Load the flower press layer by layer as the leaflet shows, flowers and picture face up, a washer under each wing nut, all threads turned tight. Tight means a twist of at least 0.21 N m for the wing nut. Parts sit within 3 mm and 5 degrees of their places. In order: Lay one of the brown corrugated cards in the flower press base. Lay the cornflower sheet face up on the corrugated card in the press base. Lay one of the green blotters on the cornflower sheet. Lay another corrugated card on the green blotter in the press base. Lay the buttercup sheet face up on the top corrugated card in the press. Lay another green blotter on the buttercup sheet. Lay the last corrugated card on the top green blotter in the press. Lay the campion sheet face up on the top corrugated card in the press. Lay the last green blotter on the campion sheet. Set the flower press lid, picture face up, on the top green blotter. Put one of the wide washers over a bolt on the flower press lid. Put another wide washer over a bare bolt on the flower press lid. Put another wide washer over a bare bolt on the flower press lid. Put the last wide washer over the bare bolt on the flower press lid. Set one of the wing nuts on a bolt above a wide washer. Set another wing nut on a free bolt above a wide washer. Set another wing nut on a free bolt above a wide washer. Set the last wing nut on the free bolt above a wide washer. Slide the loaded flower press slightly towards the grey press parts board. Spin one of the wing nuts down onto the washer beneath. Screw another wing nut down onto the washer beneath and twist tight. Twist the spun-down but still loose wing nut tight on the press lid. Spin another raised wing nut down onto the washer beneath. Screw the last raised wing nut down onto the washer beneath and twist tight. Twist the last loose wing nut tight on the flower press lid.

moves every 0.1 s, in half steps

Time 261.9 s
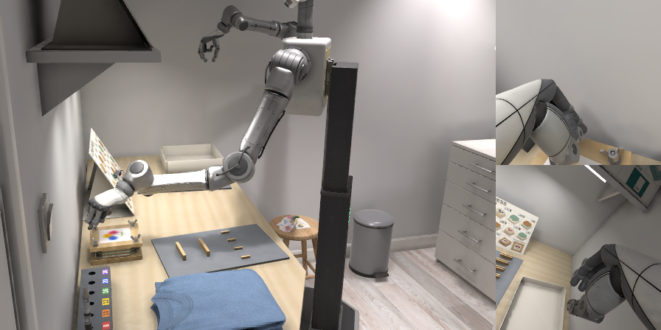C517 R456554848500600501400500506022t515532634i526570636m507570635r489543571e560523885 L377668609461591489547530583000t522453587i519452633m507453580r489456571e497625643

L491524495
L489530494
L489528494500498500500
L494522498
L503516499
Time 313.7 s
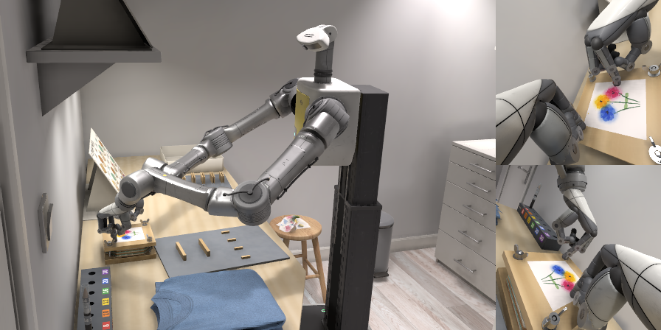C517 R402674625488593466447465423000t522547587i519549633m507547580r489543571e472627733 L401672596500600499588500452000t522453587i518445635m507453580r489456571e507627567

L525502447i500505498
L476500447
L434502453
Ri499500500 L445500476i500500501
Ri499504501 L479500495
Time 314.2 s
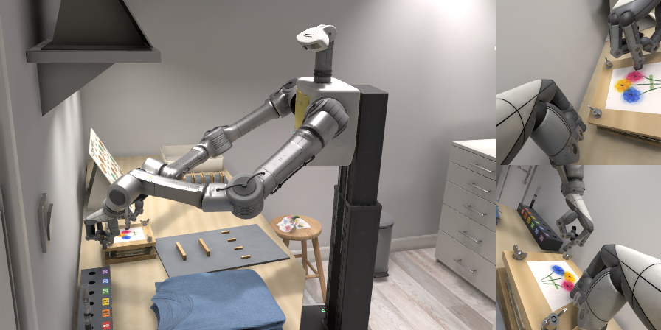C517 R402674625488593466447465423000t522547587i519549633m507547580r489543571e472627732 L394673585500600500588500452000t522453587i519448635m507453580r489456571e502622568

hold
hold
Ri499502501 L488502523
L479502548
L484502552
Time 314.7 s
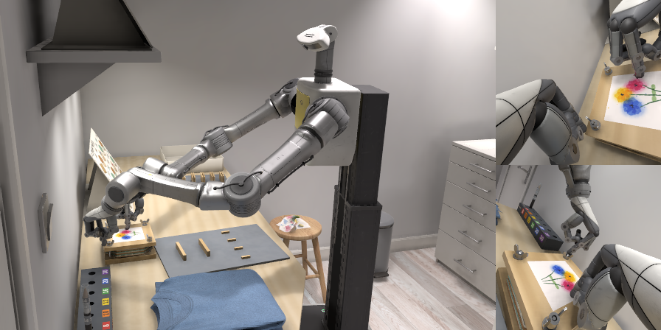C517 R402674625488593466447465423000t522547587i519550634m507547580r489543571e472627733 L392672592500600500588500452000t522453587i519450634m507453580r489456571e500623571

Ri499504501 L496502541
L508502532
Ri498505501 L518502528i499497501
L527502520
L532504511
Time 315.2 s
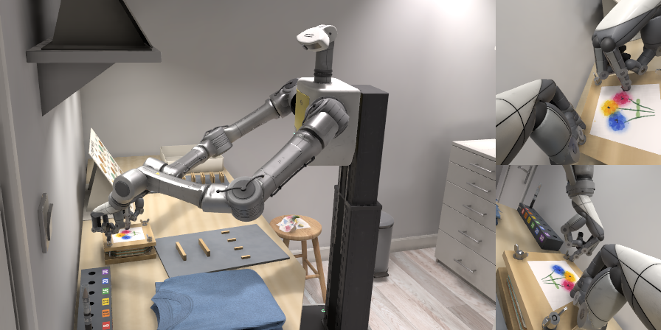C517 R402674625488593466447465423000t522547587i519550634m507547580r489543571e472627733 L395672599500600499588500452000t522453587i518445635m507453580r489456571e502626571

L532504494
L530502477i501504499
Ri498505502 L530502458
Ri498506502 L524502445i501506498
L478500443i500505498
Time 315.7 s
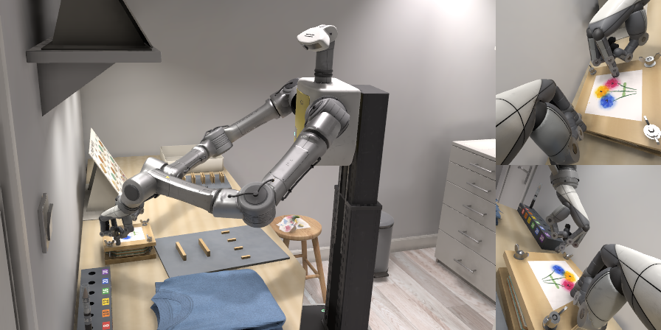C517 R402674626488593466447465423000t522548587i519551634m507547580r489543571e472627733 L403672590500600499588500452000t522453587i519449634m507453580r489456571e510627564

L433502455i500501500
L433502497
L461502537
L483500547i500499500
L496500541
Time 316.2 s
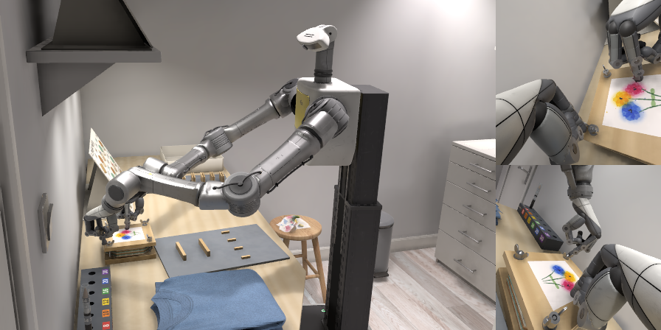C517 R402674626488593466447465423000t522548587i519551634m507547580r489543571e472627733 L392672592500600499588499452000t522453587i519450634m507453580r489456571e499623572

Ri498506502 L507502534
L516502531i499497501
L524502523i499496502
Ri498508502 L528504516i499497501
L523504508
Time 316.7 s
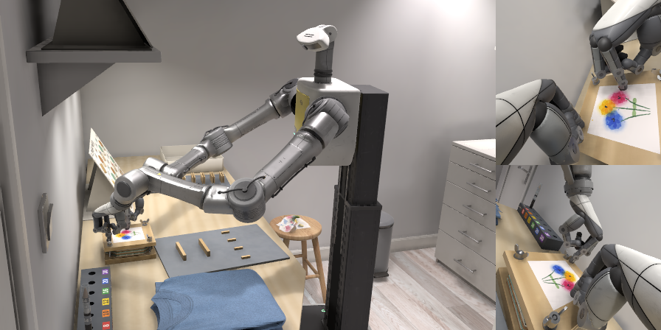C517 R402674626488593466447465423000t522548587i519551634m507547580r489543571e472627733 L397673599500600499588500452000t522453587i517441637m507453580r489456571e503627570

Ri498508502 L509498499i501507498
Ri498507502 L500480494i501508498
L498460493i501503499
L503454486
Ri498509502 L505460480
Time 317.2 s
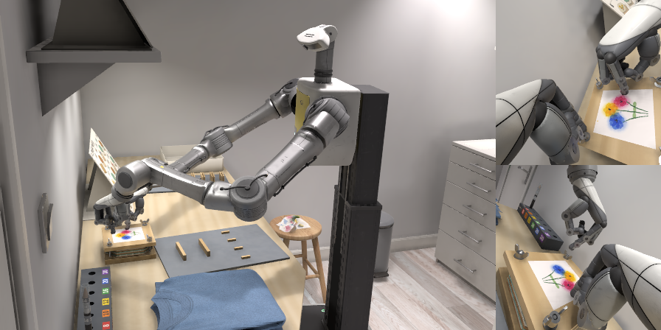C517 R402674626488593466447465423000t522548587i519551634m507547580r489543571e472627733 L398664597500600499588500452000t522453587i519449634m507453580r489456571e504624567

L502474484
Ri498509502 L498490493
Ri498508502
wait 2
Ri498509502 Lt500499502i499496501
Lt498501519i497482504
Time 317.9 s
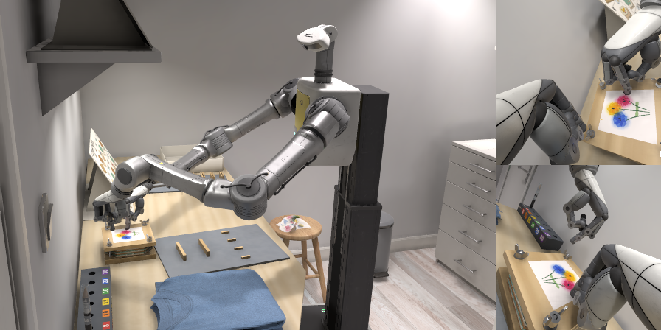C517 R402674626488593466447465423000t522547587i519551634m507547580r489543571e472627733 L398661595500600499588500452000t522453587i519449634m507453580r489456571e504622566

Lt493519541i497461504
Lt489543542i498450499
Lt489553524i500460496
Ri498510502 Lt494536506
Lt498516498
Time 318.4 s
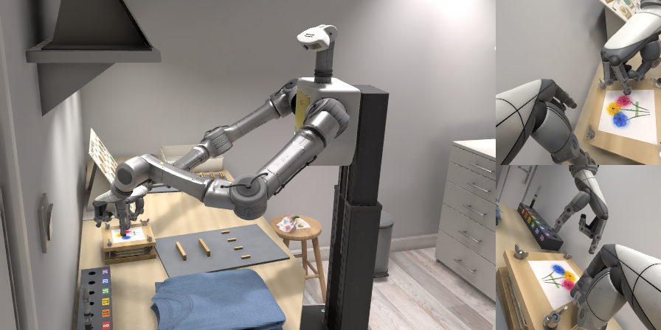C517 R402674626488593466447465423000t522547587i519551634m507547580r489543571e472627733 L398661595500600499588500452067t510504635i516390635m507453580r489456571e504622566

Lt499506498
Ri498511502
L494510500502488501500t501496500i500506501
Ri497512503 L485524501502466505500t501491501i500510501
L482528502502460505500t502489501i500511501
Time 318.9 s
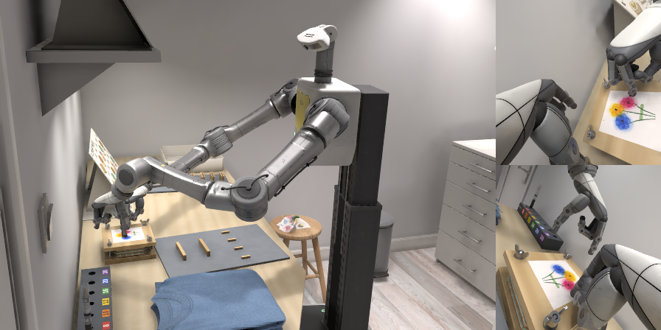C517 R402674626488593466447465423000t522548587i519551634m507547580r489543571e472627733 L397663595498600500593502462064t510504633i516395636m507453580r489456571e505625567

Ri497513503 L489520502503474503500t502490500i500510500
Ri497515503 Lt502490500i500510500
Lt502490500i500510500
Ri497516503 Lt502490501i500510500
Ri497514503 Lt502489501i500510500
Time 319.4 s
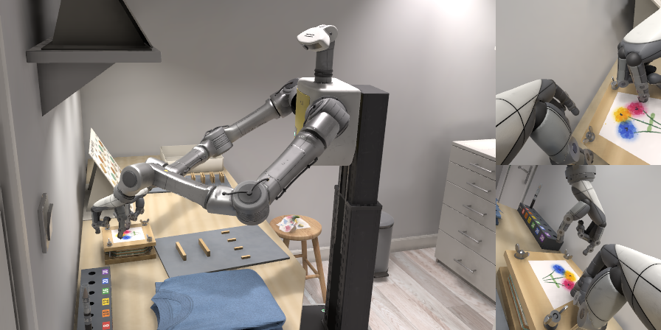C517 R403674626488593466447465423000t522548587i519552634m507547580r489543571e472627733 L396666596497600501596504473039t512488634i516412636m507453580r489456571e506628569

Lt502490500i500511500
Ri497515503 Lt501492500i500511500
Lt501493500i500511500
L499504497t501492500i500507500
Lt501491500i500507500e499494496
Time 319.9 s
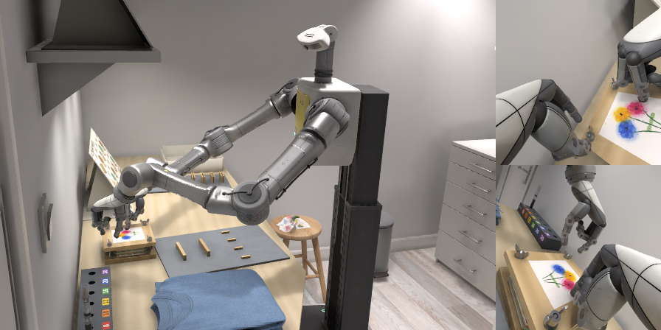C517 R403674626488593466447465423000t522548587i519552634m507547580r489543571e472627733 L396666596497600501596504473017t514474635i516428636m507453580r489456571e506628569

Lt500497499i500505499
Lt501485496i502519495m500500498r500500498
Lt500498500i500501500m499500500r500501500
Lt500499501m500500501r500500501
Lt499498500i500501500m500500501r500500501
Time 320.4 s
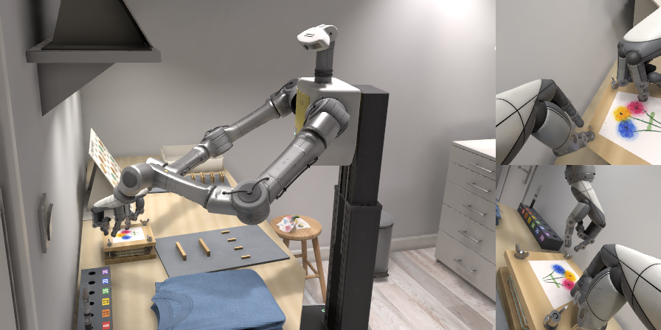C517 R403674626488593466447465423000t522548587i519552634m507547580r489543571e472627733 L396666595497600501596504473005t516466634i517436635m506453580r489457571e506627568

L497506497498504499500t500500501i500497500
L495512496497508501500
L497520497500508500500i499495501
L499528497t500501500
L499530497
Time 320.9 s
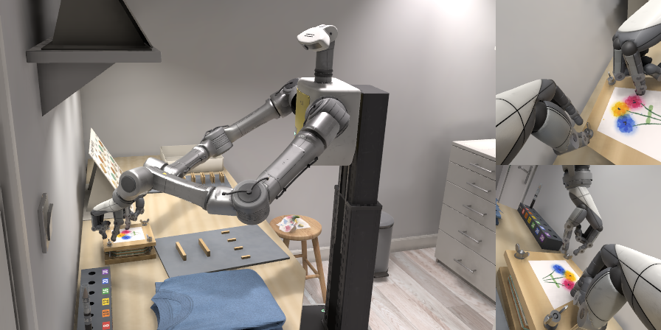C517 R403674626488593466447465423000t522548587i519552634m507547580r489543571e472627733 L396669595497600501595503468006t516466635i517433635m507453580r489457571e506628569

L498526499
L498518499
hold
hold
L497504497500504500500t500498500i500501500
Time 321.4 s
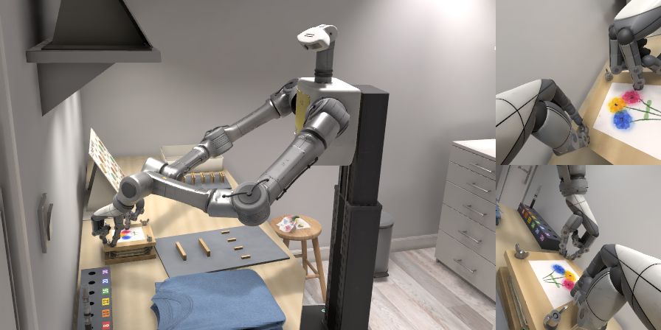C517 R403674626488593466447465423000t522548587i518552635m507547580r489543571e472627733 L396673595497600501595503469006t516466634i517433635m507453580r489457571e506629570

L496504499500510500500t501495500i501504500
Ri497515503 L498504499499516502500t501495500i501505500
L498504499499520502500t501494500i500505500
L498504499499526504500t500496499i500503499
L498504499498528506500t501490496i501510496m500500497r500500498
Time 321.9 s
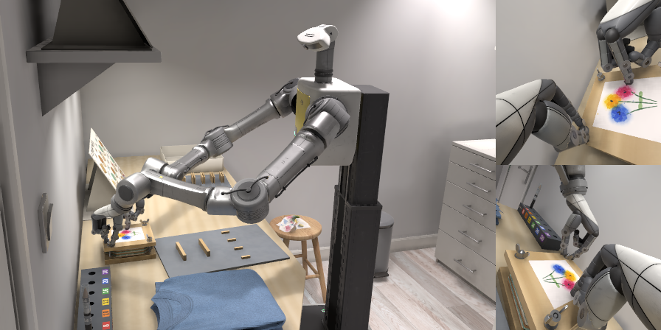C517 R403674626488593466447465423000t522548587i518552635m507547580r489543571e472627733 L396673595495600500588505454002t516463635i517436636m507453580r489457571e505626568

L498504499497530508500t502483493i503516493r500500497
L498504499497530508500t502481493i503518493m500500496r500500497
L498504499497530508500t501482494m500500497r500500497
L498504499495530507500t501482494m500500497r500500497
L498504499495530507500t501482494m500500497r500500497
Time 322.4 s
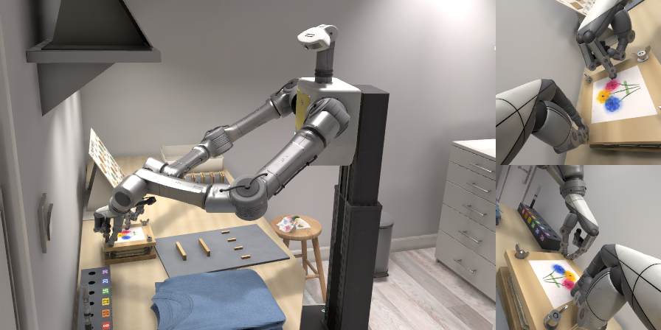C517 R403674626488593466447465423000t522548587i518552635m507547580r489543571e472627733 L396673595487599499570508429000t517461634i517437635m507452575r489457566e504623567

L498504499495528507500t501483494m500500497r500500497
L498504499496518505500t501483494m500500497r500499497
L497504501499508502500t501483494m500500497r500499497
Lt501483494m500500497
Lt501483494m500500497r500499498
